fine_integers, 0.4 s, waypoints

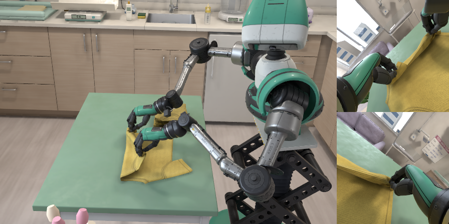R 588 -78 43, 36 1 -93, 93 -1 36, 0, tips 16 52 119, 20 57 125, 3 57 125, -12 51 122, -28 53 109. L 535 130 70, 35 0 -93, -92 18 -35, 0, tips 17 -47 121, 23 -58 125, 4 -54 124, -12 -51 122, -28 -54 109. Base. Camera 439 1315 850, 0 -89 -46, -100 -2 3
58834,-7799,4321,20313,20155,3851,0,1596,5211,11872,2047,5726,12531,346,5682,12496,-1233,5144,12178,-2788,5346,10923,53536,12990,6964,-18219,21848,-3357,0,1714,-4663,12096,2267,-5772,12542,445,-5369,12393,-1229,-5085,12162,-2767,-5363,10917,0,0,0

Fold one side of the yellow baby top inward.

58356,-7854,3673,19932,19842,4287,0,1841,6550,11159,1954,4125,11876,414,4973,12163,-1234,5138,12180,-2780,5342,10924,52300,12961,4337,-18223,21315,-3810,21,1886,-6608,11081,2016,-4041,11819,456,-4944,12158,-1229,-5078,12162,-2767,-5263,10917,-1,5,1
